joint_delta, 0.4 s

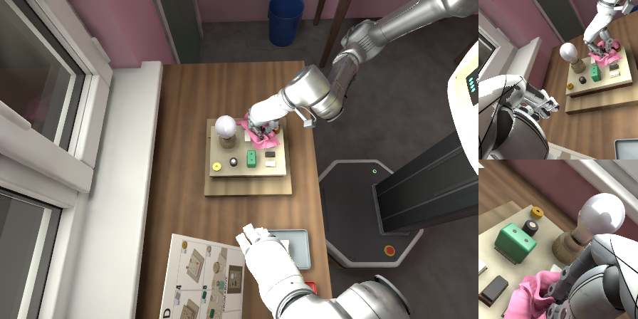R joints 17 26 -47 120 1 -87 52, 528 -114 85, 0 -1 -100, 100 9 0, 0, tips 16 38 135, 25 53 135, 6 53 136, -11 52 131. L joints 28 65 -17 129 83 -74 -5, 532 269 286, 0 0 -100, -50 87 0, 104, tips 9 10 133, 25 -112 135, 6 -113 135, -11 -113 131. Torso joints 800. Base. Camera 578 290 871, 2 -37 -93, -100 0 -3

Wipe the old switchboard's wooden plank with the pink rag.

R506506513485516515493500t506544477i493476488m499486492r500500500 L501499499499500499500500 B500500500
